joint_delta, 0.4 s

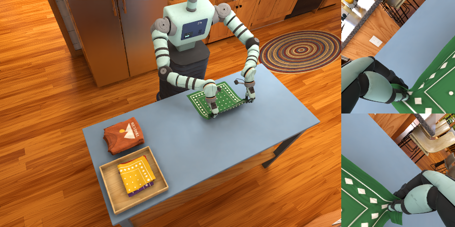R joints 64 30 -46 72 62 -89 76, 637 -131 929, -6 0 -100, 100 -7 -6, 0, tips 13 37 105, 17 45 106, 4 39 105. L joints 66 35 -53 76 65 -86 80, 628 139 926, -6 -1 -100, -100 -7 6, 0, tips 11 -32 106, 17 -44 106, 3 -40 105. Torso joints 280. Base. Camera 1230 -733 2098, -50 26 -82, 42 91 3

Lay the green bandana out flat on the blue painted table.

R524467504399540508447500t502520492i499483493m500494497 L523460506390559498438501t503476490i499515493m501506496 B500500500
